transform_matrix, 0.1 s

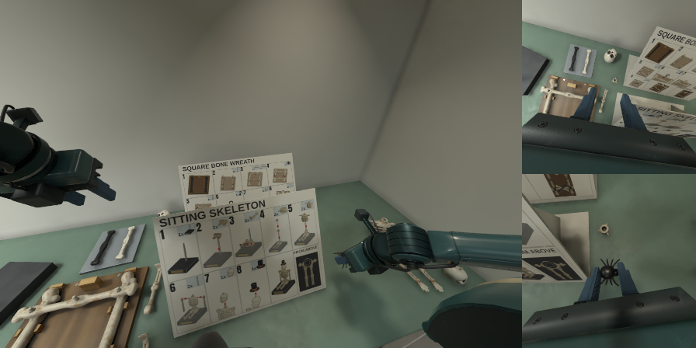R 336 -328 92, 44 7 -89, 18 -98 2, 30. L 451 233 345, 49 1 -87, 1 -100 0, 43. Base. Camera 115 -22 570, 81 -21 -55, -25 -97 0
right matrix: 0.876 0.184 0.445 0.336 0.173 -0.983 0.067 -0.328 0.450 0.018 -0.893 0.092; gripper: 0.030
left matrix: 0.869 0.009 0.494 0.451 0.008 -1.000 0.005 0.233 0.494 -0.001 -0.869 0.345; gripper: 0.043
base: 0.000 0.000 0.000

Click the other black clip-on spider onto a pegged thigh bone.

right matrix: 0.885 0.028 0.465 0.338 0.036 -0.999 -0.008 -0.350 0.464 0.024 -0.885 0.111; gripper: 0.000
left matrix: 0.869 0.010 0.494 0.451 0.008 -1.000 0.006 0.233 0.494 -0.001 -0.869 0.345
